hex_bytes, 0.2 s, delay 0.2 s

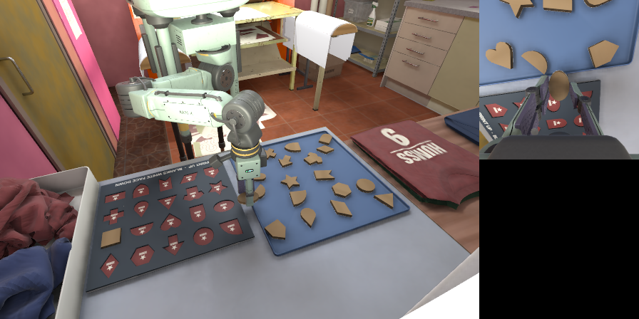R -4 493 438, 0 100 -1, 16 -1 -99, 36. Base. Camera 558, -3 65 76, 100 5 0

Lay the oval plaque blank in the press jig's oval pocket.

72E7B188B80A806783C08800800800
